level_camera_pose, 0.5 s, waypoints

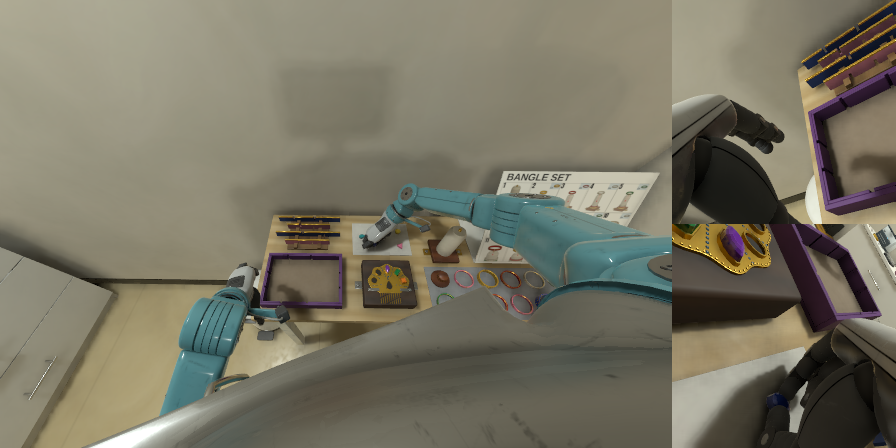R 128 681 392, -6 99 12, -87 0 -49, 2, tips 18 34 106, 18 57 108, 6 43 70. L -188 532 166, 0 100 0, 33 0 -94, 96, tips 15 12 123, 21 -106 124, 4 -106 125. Base. Camera 1483, 0 82 57, 100 0 0
R532670348494599512413500451002t500500500i500500500m500500500 L453633292500600500533500406096t500500500i500500500m500500500 B500500500

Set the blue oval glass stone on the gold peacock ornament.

R532663348494599512413500450000t500503499i501496498m500500495
